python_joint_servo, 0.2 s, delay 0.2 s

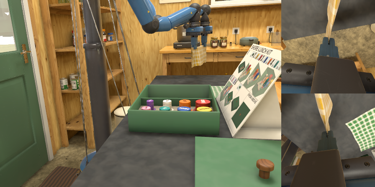R joints -30 22 88 0 -110 -26, 496 27 224, 0 0 -100, 83 -55 0, 2. L joints -5 27 80 0 -107 -119, 590 172 224, 0 0 -100, -83 55 0, 2. Torso joints 831. Base. Camera 211 -1473 357, -4 96 -27, 100 3 -5
right.servo_j([-0.530, 0.383, 1.540, -0.001, -1.919, -0.454])
right.gripper.move(0.002)
left.servo_j([-0.085, 0.471, 1.401, 0.000, -1.874, -2.070])
left.gripper.move(0.002)
torso.move(0.831)
base.move(0.000, 0.000, 0.000)

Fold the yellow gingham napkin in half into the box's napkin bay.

right.servo_j([-0.670, 0.258, 1.686, 0.006, -1.945, -0.147])
right.gripper.move(0.003)
left.servo_j([-0.068, 0.320, 1.598, 0.003, -1.927, -2.251])
left.gripper.move(0.003)
